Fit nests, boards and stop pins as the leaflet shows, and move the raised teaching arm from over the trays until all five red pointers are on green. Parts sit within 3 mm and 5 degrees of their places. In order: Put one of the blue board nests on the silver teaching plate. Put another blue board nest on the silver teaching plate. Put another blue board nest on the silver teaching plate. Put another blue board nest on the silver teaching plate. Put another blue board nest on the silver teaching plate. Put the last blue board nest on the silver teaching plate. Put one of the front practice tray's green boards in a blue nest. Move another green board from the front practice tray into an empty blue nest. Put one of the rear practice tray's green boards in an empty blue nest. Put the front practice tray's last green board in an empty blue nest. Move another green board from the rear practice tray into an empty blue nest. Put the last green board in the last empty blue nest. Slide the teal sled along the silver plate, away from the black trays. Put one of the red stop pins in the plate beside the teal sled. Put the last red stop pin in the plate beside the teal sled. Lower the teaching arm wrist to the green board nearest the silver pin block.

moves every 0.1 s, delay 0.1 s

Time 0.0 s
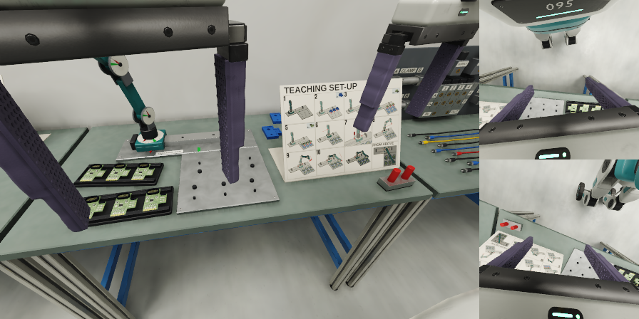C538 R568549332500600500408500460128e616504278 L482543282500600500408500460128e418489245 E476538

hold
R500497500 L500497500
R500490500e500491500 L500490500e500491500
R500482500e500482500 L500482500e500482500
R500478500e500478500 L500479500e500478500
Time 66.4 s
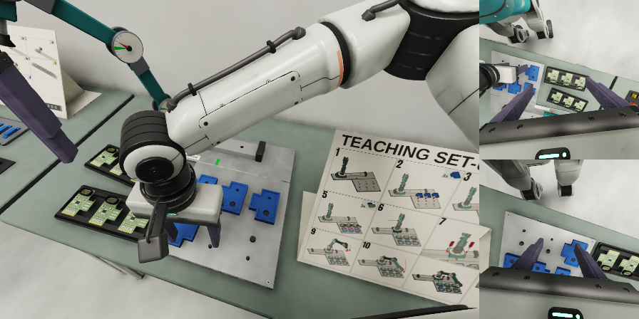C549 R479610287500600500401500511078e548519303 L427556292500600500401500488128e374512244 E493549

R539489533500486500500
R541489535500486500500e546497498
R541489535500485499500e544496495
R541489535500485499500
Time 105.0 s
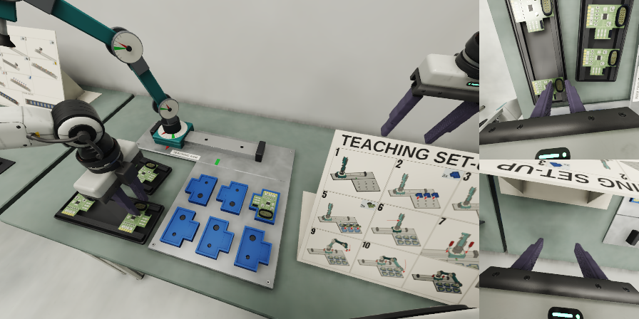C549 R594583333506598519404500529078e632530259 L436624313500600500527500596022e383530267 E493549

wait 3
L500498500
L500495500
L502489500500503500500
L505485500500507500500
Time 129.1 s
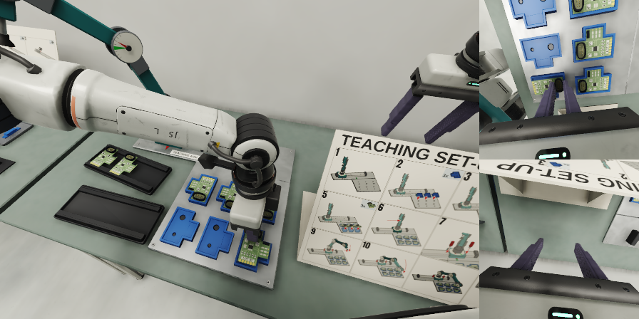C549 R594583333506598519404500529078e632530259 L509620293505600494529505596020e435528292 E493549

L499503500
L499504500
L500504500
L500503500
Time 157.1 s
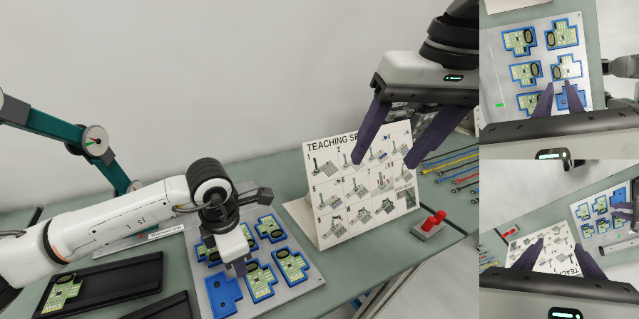C533 R564556324503598520401500515078e621524278 L498622313517598507535501406036e422567278 E485534

L450503476498502503500
L450503476498502503500
L449502477
L448503477498501502500
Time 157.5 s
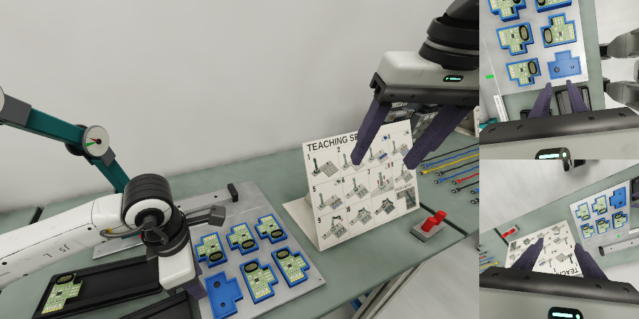C533 R564557324503598520401500515078e621524278 L476623303514599506533501406036e402569268 E485534

L448503478498502503500
L449503479498502503500
L449503479499502503500
L449503480499501503500
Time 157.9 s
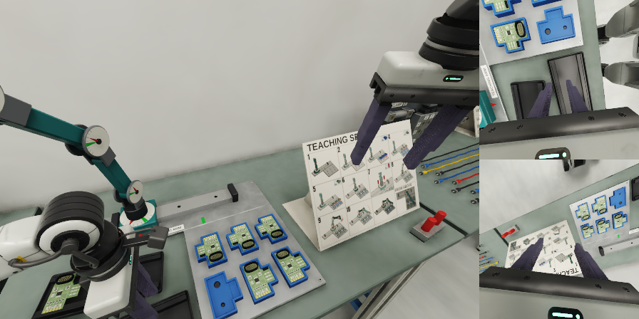C533 R564557324503598520401500515078e621524278 L453624294511599504531501405036e385567253 E485534

L448502482498501503500
L448502484498502503500
L448502488
L447502494499501502500
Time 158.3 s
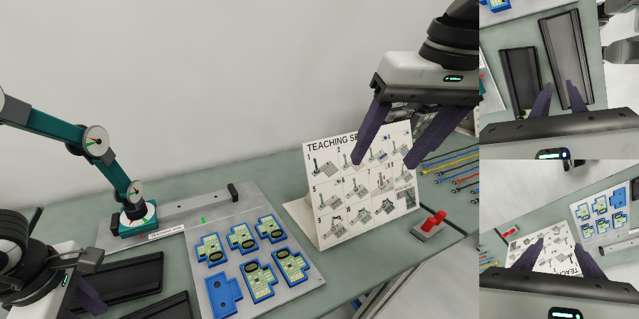C533 R564557324503598520401500515078e621524278 L431625286507600503529501404036e373563234 E485534

L448501504499501503500
L451501515499502503500
L457500527499502503500
L464499535499501503500
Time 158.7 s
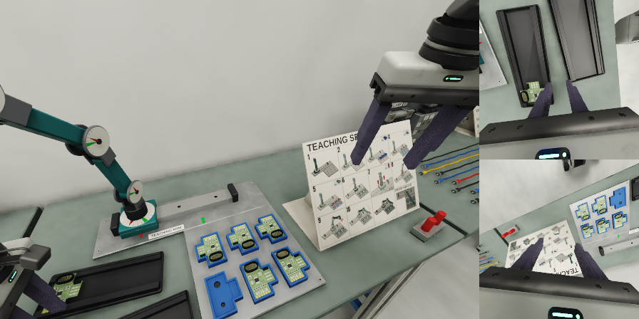C533 R564557324503598520401500515078e621524279 L408626290504600501527500404036e369559223 E485534

L474499542499501503500
L483499544500501503500
L490499535500501503500
L495499523
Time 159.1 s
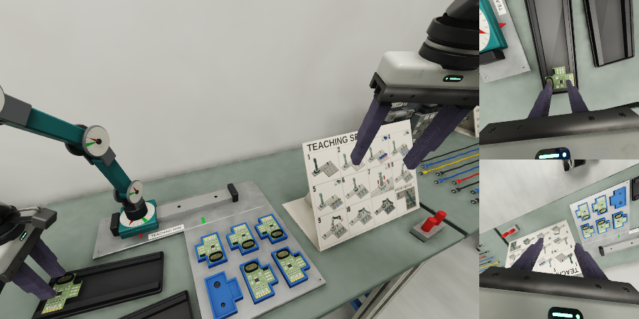C533 R564557324503598520401500516078e621524278 L398625307501600500525499403036e372561234 E485534

L499499511
L500500504
hold
hold
hold
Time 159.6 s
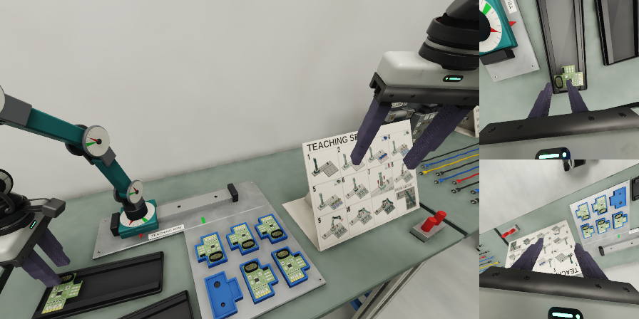C533 R564557324503598520401500515078e621524278 L397625312500600500525500403036e375561240 E485534

hold
L500501500
L500504500
L500507500
L500509500
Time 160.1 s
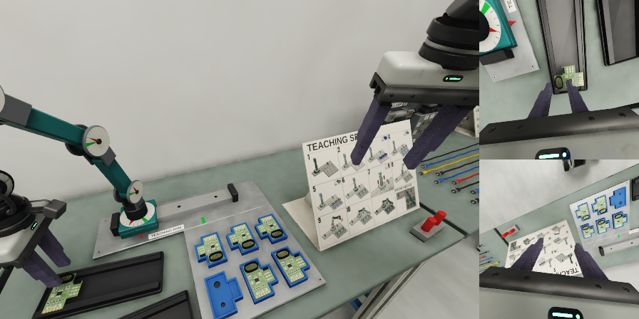C533 R564557324503598520401500515078e621524278 L397627312500600500525500403036e375561240 E485534

L500510500
L500510500
L500507500
L501504500
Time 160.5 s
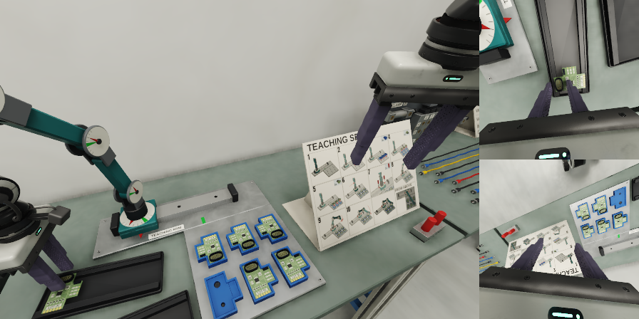C533 R564557324503598520401500515078e621524278 L397630311500600500525500403036e375563240 E485534

hold
L500501500500500500464
hold
hold
hold
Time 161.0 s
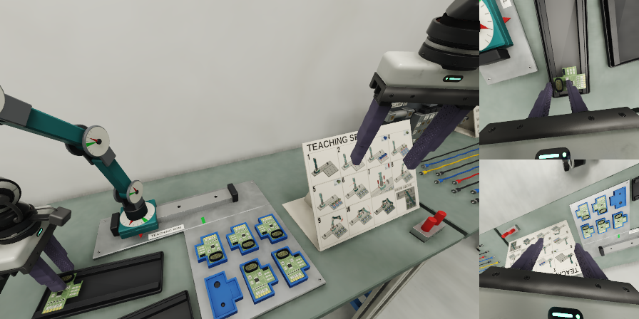C533 R564557324503598520401500515078e621524279 L397631311500600500525500403026e375563240 E485534

hold
hold
L500498500
L500494499
L500488495
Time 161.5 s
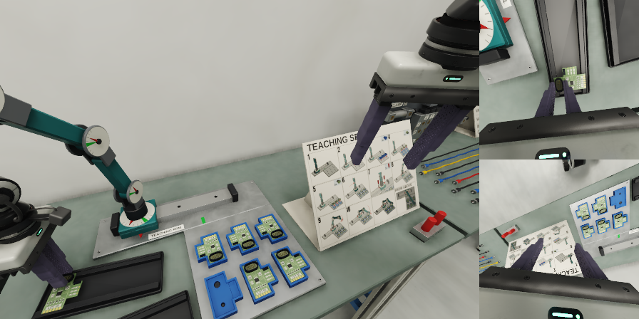C533 R564557324503598520401500515078e621524278 L397630311500600500525500403020e375563240 E485534

L501484488
L502485474499499499500
L505490461
L511495453499499499500
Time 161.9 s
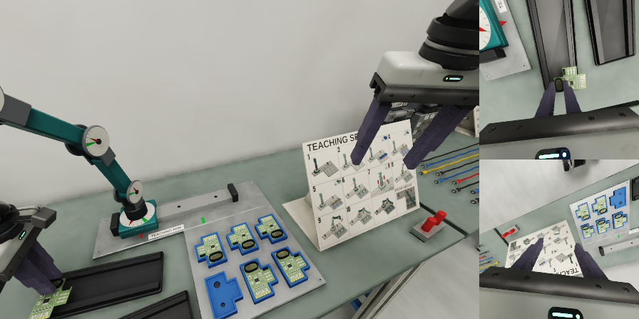C533 R564557324503598520401500515078e621524278 L398624303500600500526500403020e372560235 E485534

L520498452499498498500
L531500458499498498500e494493478
L541500468499498498500
L549500481
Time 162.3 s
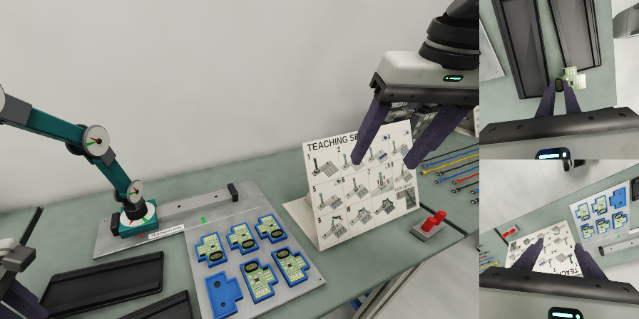C533 R564556324503598520401500515078e621523279 L408623284502600500528500404020e368557221 E485534

L554500493498498498500
L554500505
L554499514499498498500
L553498520500498498500
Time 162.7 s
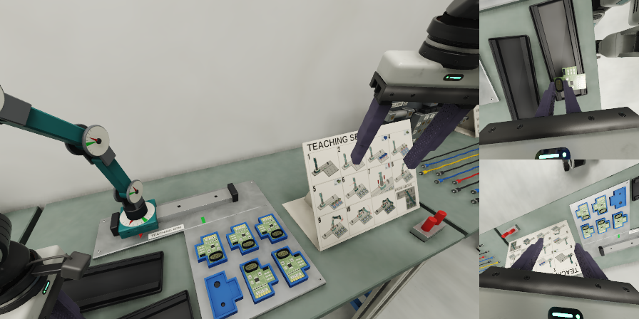C533 R564556324503598520401500516078e621523279 L431623283503600498530497405020e371561231 E485534

L552499523
L551500525500498499500
L550499526500498498500
L550499526501498498500
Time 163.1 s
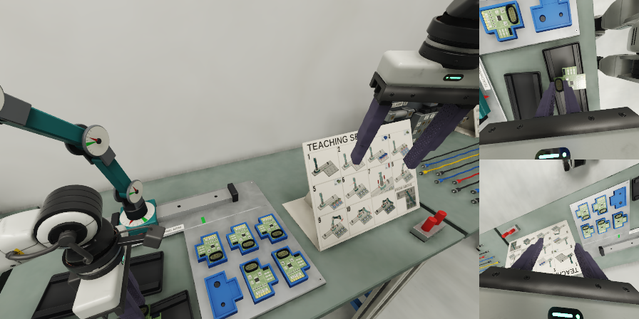C533 R564556324503598520401500516078e621523279 L454622293505600497533496406020e385566253 E485534

L551501525
L551502525501499498500
L549503524500498498500
L540505520
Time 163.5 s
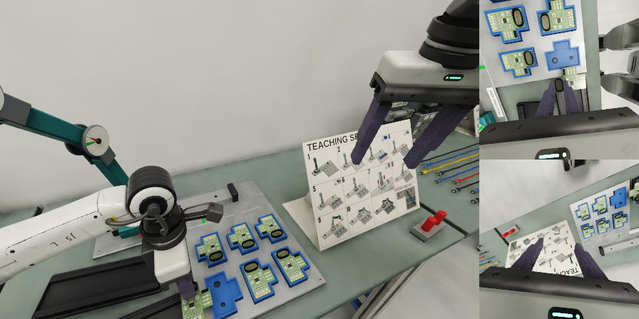C533 R564556324503598520401500516078e621523279 L476623303507600497535495407020e403568269 E485534

L530508515501499499500
L516507508
L506505503
L501503501
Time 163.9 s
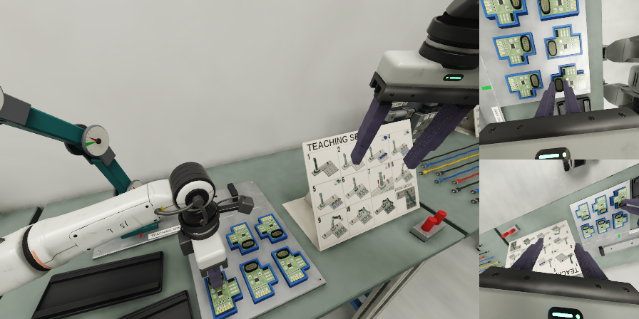C533 R564556324503598520401500515078e621523278 L487626309508600498537495407020e416568275 E485534

hold
hold
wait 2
L500501501
L499503501
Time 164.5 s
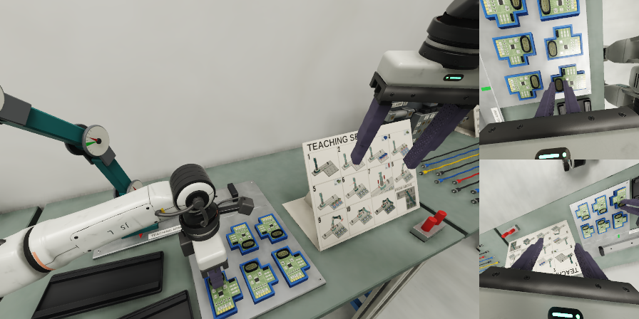C533 R564556324503598520401500515078e621523279 L487626309508600498536495407020e416569275 E485534

L499504500
L500504500
L500503500
L500502501
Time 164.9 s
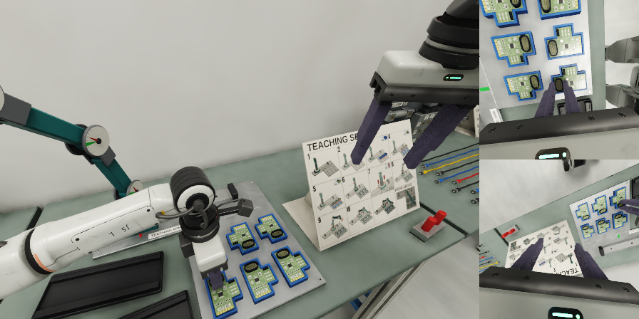C533 R564556324503598520401500515078e621523279 L487628309508600498537495407020e416569275 E485534

L499501501
L498501501
L498501500501500502500
L499501500501499504500
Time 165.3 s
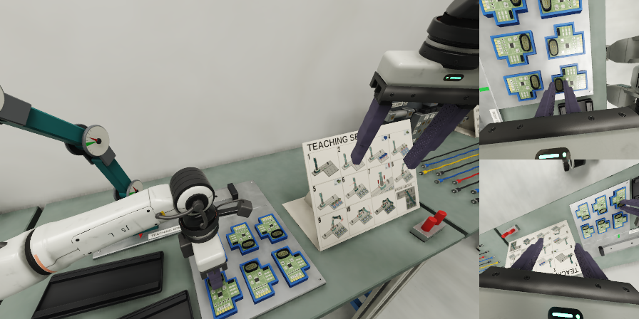C533 R564556324503598520401500515078e621523279 L487628309508600498537495407020e416570275 E485534

L500502501501500506500
L500502501501500505500
L501502500501500503500
hold
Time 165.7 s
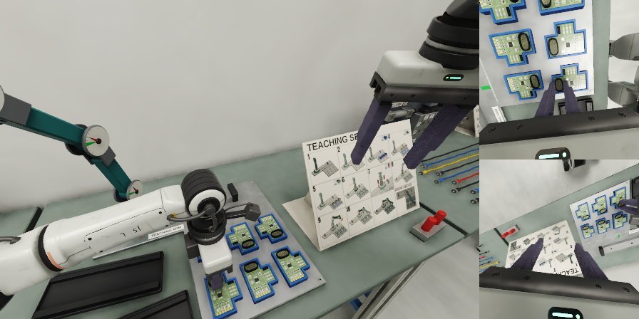C533 R564556324503598520401500516078e621523279 L487629309500600500537499407020e419568276 E485534

hold
hold
hold
L500501500500500500510
L500501500500500500507
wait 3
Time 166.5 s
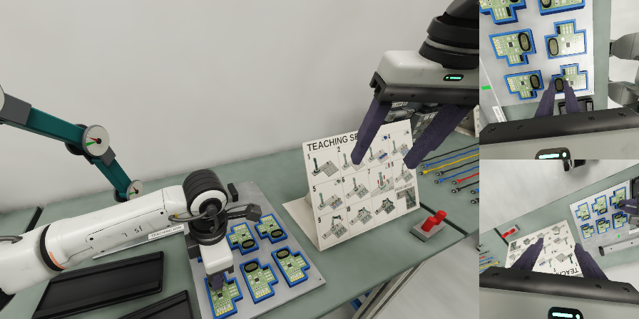C533 R564556324503598520401500515078e621523279 L487629309500600500537500407030e420568277 E485534

hold
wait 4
L501497500
L500492500
L497485500501502501500
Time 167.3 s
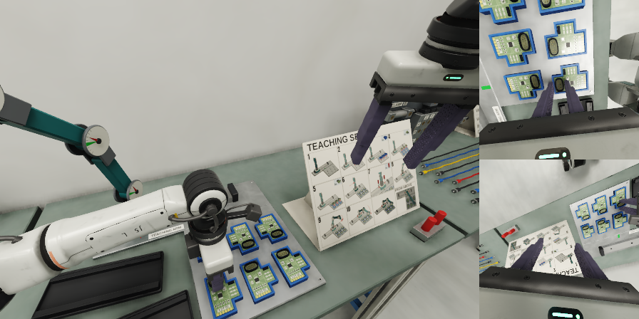C533 R564556324503598520401500515078e621523279 L487629309500600500537500407027e420568277 E485534

L492482500503506502540
L482487502506514503540
L472493503509521505540
L466497504511525507540
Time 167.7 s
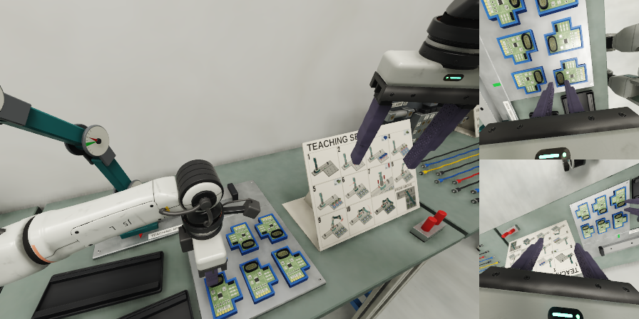C533 R563556324503598520401500515078e621523279 L483622310498600505527505404027e416564276 E485534

L463498506511528510540
L462497510510529512540
L464496513510528513540
L465494517510527514535
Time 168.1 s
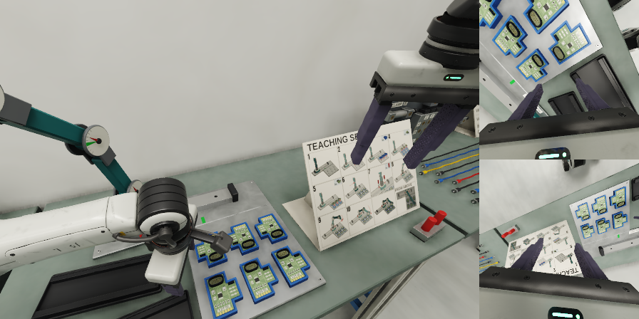C533 R564556324503598520401500515078e621523279 L467621313490596524484522404094e403559271 E485534

L465493519509527516500
L466493521509526518500
L467494523508525519500
L467494523508525520500
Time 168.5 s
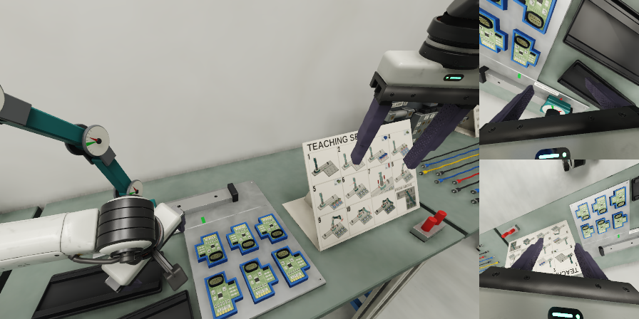C533 R564556324503598520401500515078e621523279 L452618321482588544441527423128e394553265 E485534

L468494522507524521500
L470495522506521520500
L472498522505517518500
L478505521504511513500
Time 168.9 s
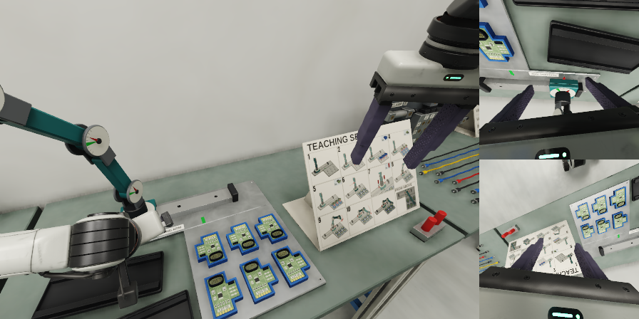C533 R564556324503598520401500515078e621523279 L438616331476576561413510452128e387548260 E485534

L485512520502506507500
L490516518501503503500
L493517516
L495515513
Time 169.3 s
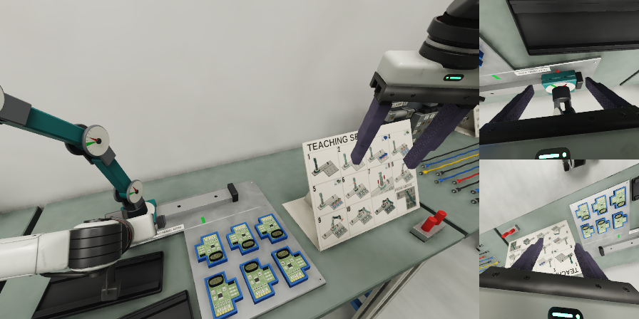C533 R564556324503598520401500515078e621523278 L431620340474570567407500464128e386549259 E485534

L496511511
L497507507
L499504504500500500460
L500502501500500500460
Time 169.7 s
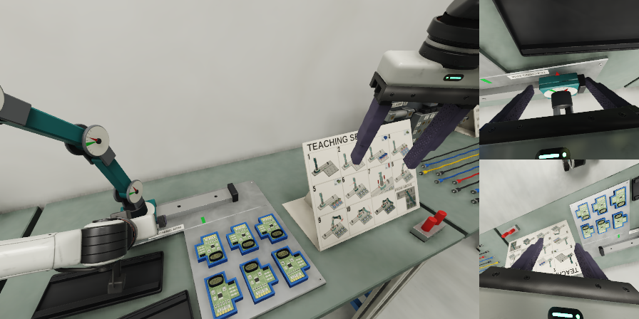C533 R564556324503598520401500515078e621523278 L429625345474570567407500464128e388552260 E485534

L500500500500500500460
hold
hold
L500500500500499500460
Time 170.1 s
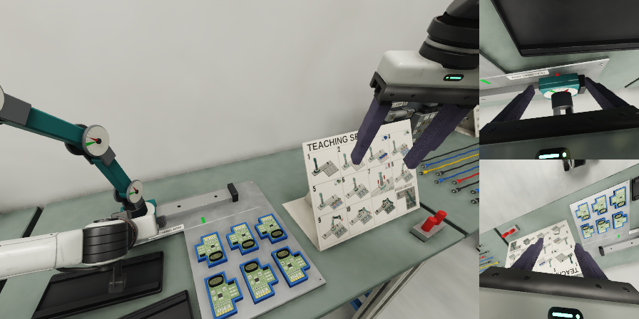C533 R564556324503598520401500515078e621523279 L429626345474570567407500464114e388552260 E485534

L500500500500499500490
L500500500500499500490
L500500500500499500490
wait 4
L504500502
L510500504
L520500508
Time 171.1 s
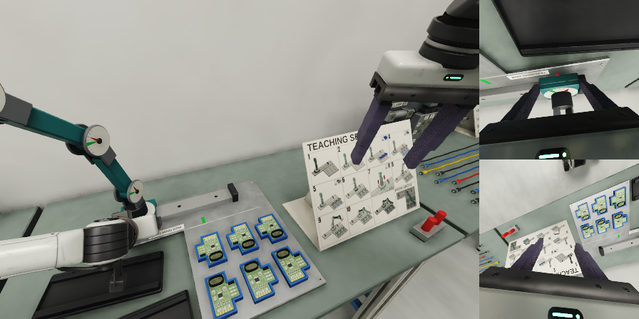C533 R564556324503598520401500515078e621523279 L429626345474570567407500464100e388552261 E485534

L527500511
L532500513
L533500513
L533500513
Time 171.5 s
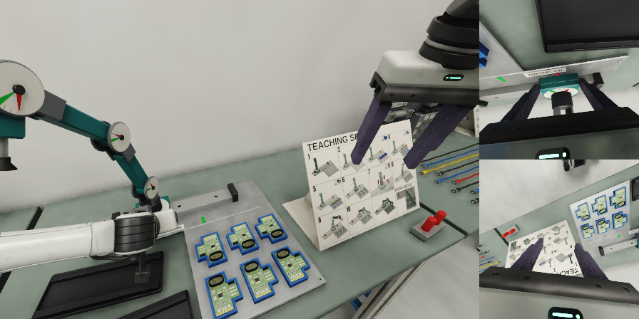C533 R564556324503598520401500516078e621523279 L440626350474570566407500464100e396553267 E485534

L533500513
L533500513
L533500514
L533500514
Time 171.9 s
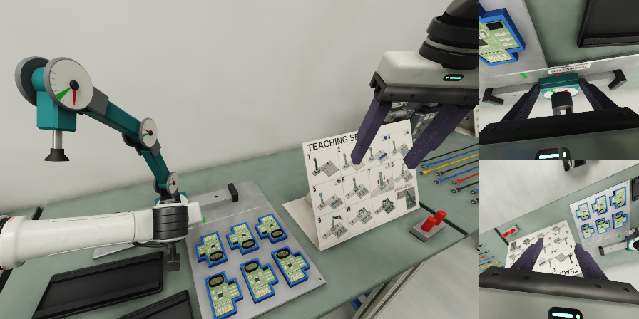C533 R564556324503598520401500516078e621523279 L453626355474570566407500463100e408555275 E485534

L533500513
L530500512
L526500511
L520500508
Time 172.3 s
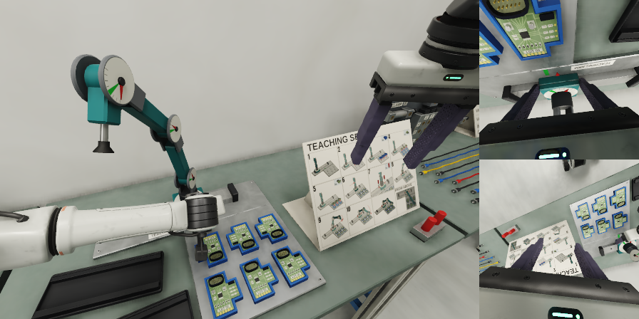C533 R564556324503598520401500516078e621523279 L466626360473570566407499463100e420557280 E485534

L515500506
L510500504
L507500503
hold
